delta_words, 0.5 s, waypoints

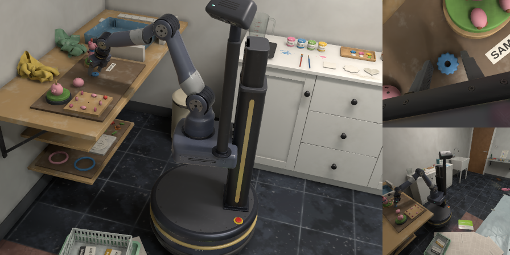R -436 1061 1976, -36 88 30, 64 0 77, 53. Base. Camera 1095, 3 57 82, 100 -5 0

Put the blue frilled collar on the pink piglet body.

R left 1 down 5 tipaway 0 close 3 B500500500
